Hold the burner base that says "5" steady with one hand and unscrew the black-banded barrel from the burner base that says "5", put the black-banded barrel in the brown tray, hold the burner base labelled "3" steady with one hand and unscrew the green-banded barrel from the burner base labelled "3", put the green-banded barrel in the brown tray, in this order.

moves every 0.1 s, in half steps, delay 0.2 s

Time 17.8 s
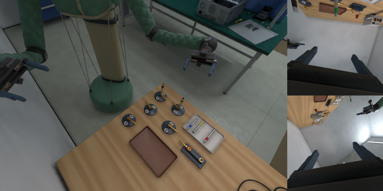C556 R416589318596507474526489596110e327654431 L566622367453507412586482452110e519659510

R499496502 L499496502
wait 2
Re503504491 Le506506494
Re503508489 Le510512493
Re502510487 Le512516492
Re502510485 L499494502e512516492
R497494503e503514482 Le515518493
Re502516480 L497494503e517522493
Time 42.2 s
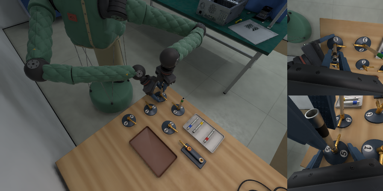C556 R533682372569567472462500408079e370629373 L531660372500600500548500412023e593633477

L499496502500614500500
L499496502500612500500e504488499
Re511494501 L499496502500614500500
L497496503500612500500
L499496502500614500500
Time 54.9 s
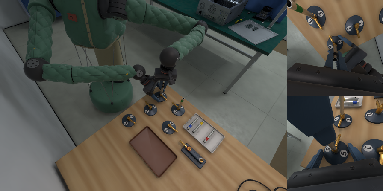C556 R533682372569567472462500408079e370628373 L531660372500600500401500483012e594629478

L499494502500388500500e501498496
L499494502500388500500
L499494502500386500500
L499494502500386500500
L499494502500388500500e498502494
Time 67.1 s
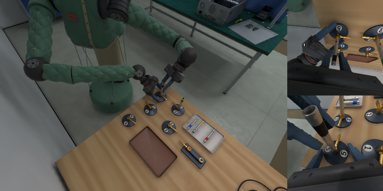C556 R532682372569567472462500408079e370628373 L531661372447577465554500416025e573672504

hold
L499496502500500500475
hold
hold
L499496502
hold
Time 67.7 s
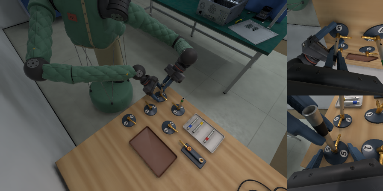C556 R532682372569567472462500408079e370628373 L531661372446576465554500416012e572673504

hold
L499494502
L499492502
L499488502
L499482502
L499474502
L499468502
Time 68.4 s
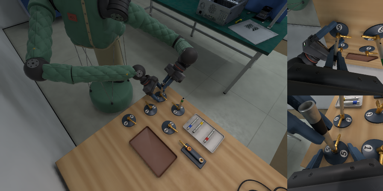C556 R532682372569567472462500408079e370628373 L531659372446576465554500416011e572673504

L499466502
L499472502
L499480502
hold
hold
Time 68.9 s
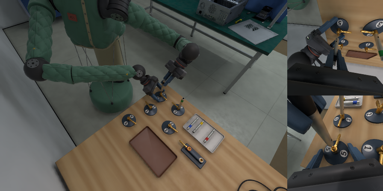C556 R533682372569567472462500408079e370628373 L531653372446576465554500416011e574671501

hold
R499498502498500501518 L497494497499500496500
L495492491497502490500
R499496502 L492488480495506485500
L489488470494508479500
R497492503 L488488460492510473500
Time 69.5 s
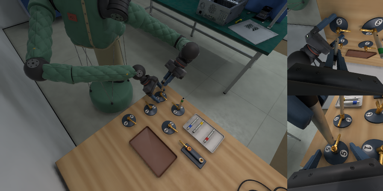C556 R533683372568567471462500408097e370628373 L530652371449578465553497415011e576668498

R495490504 L486490454488512468500e539440449
R495486504 L485492450490512466500
R495486504 L484496448490512466500
R495484504 L484498448491514465500
R495482504502500499500 L486502448491516465500
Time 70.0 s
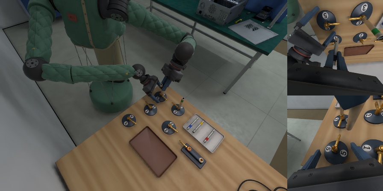C556 R532681372568567471462499408097e370627373 L528651360464586463543480412011e584657488

R493478504 L486502448494514466500
R491476505501502498500 L484504446493514464500
R489474505503504497500 L484506448495514464500
R489472503503506497500 L486508448495516464500
R489470499503506497500e498494499 L487508450496516466500e512392423
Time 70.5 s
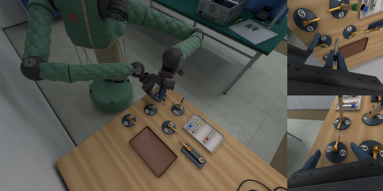C556 R531677372569567472461501408097e368626372 L524652346487591461522465409011e592637472

R491472498505508494500e498494499 L485508450498514467500
R493470496505508494500e498502501 L485508450500514466500
R491472492506510494500e501508502 L485510450500514465500
R492474488506510494500e501510502 L486512452500516465500
R496474487506512494500 L486514452502514466500
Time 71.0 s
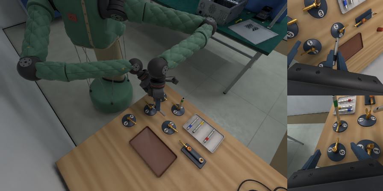C556 R528670371569566470456506411097e365625372 L521656332511591460498460408011e594610451

R497474484508512493500 L487514450504514465500
R499476482508512493500 L487514450504514463500
R499480477508512493500 L486514452504514463500
R502482479506510492500 L484516455506514465500
R502486480506508492500 L486518454506514465500
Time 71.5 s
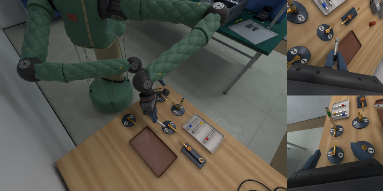C556 R528664366570564467447516417097e364628372 L518661317536584459472468409011e583576422

R501488483505508494500 L487522456509512466500
R502490485505508496500 L488524460509510466500
R502490487503506497500 L488524462509510466500
R501492489503504497500 L488524468508510470500
R502492493503504497500 L490520474507508475500
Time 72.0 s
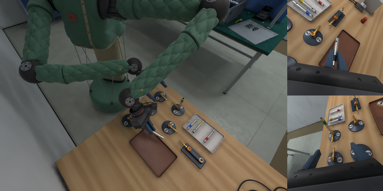C556 R528662361570562466442522422097e364630373 L515667306554574460456484411011e567562401

R501494496501504498500 L495514485505506482500
R499496498 L496508493503504489500
L499502498502502493500
hold
R499496502
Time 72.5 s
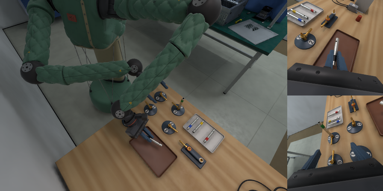C556 R529661359570562465440525424097e364632373 L514673300565565460449499414011e554559387

hold
L499496502
L497504503
L499512502
L499522502e476502476
L499528502e461492468
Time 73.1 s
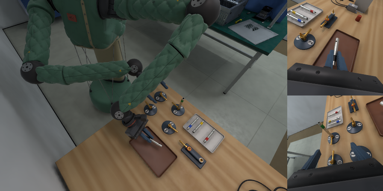C556 R529661359570562465440525424097e364632373 L513673299566564461449500414011e553559386

L496524501e466496471
L499520502
R499496502 L501512504
L501506504
hold
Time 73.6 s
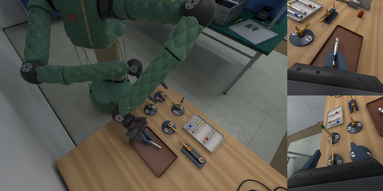C556 R529661359570562465440525424097e364632373 L513680299566564461449500414011e547558381

hold
hold
hold
R499496502499500498460 L499496502500500500511
R499496502500500500460
R499498502500500500460
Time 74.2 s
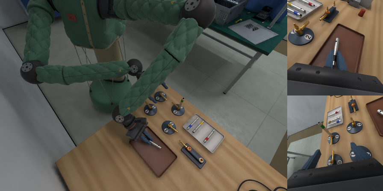C556 R529661359570562464440525424097e364632373 L514681299566564461449500414011e547558381

R499496502500500500460
R499498502500500500460
R499496502500500500465
hold
hold
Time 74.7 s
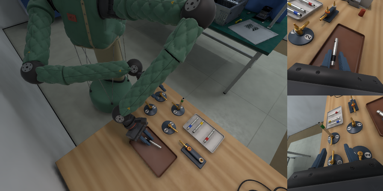C556 R529661359570562465440525424035e364632373 L514681299566564461449500414022e547558381

L498494501
L498490501
L499482502
L499470504502502501500
L500458506506504500500
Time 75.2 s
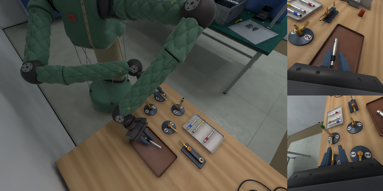C556 R529661359570562465440525424022e364632373 L514681299566564461449500414022e547558381

L502444508513508500500
R499496502498500501500 L503434510519512501500
L505426511524518503500
R499496504 L507424515528522504500
R499496504498498501500 L512426519530524503500
